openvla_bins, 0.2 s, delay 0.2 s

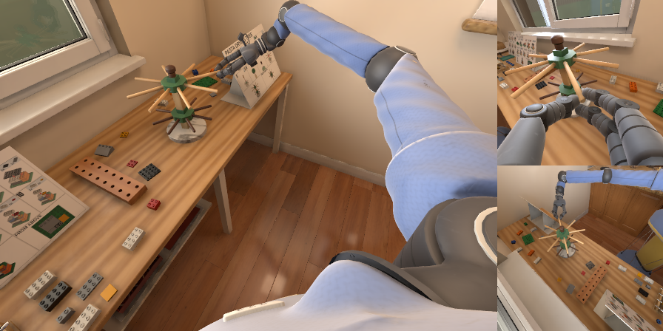R -117 -394 922, -86 46 21, -15 -64 76, 0, tips 0 -11 176, 15 13 178, -15 2 174. Base. Camera 685, 0 -65 -76

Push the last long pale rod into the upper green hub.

126 129 127 128 128 128 0 128 128 128 128 128 128 128 128 128 128 128 128
